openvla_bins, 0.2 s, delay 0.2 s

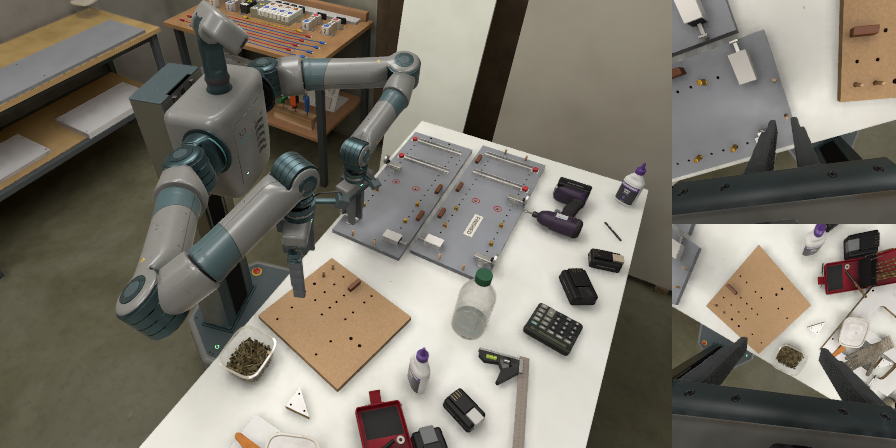R -69 96 1041, 2 71 71, -12 71 -70, 122. L 61 -21 1525, 3 70 71, -66 55 -51, 24. Base. Camera 1971, -2 -70 -71

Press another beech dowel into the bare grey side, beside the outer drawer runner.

128 128 128 128 128 128 243 109 152 105 128 129 129 47 128 128 128
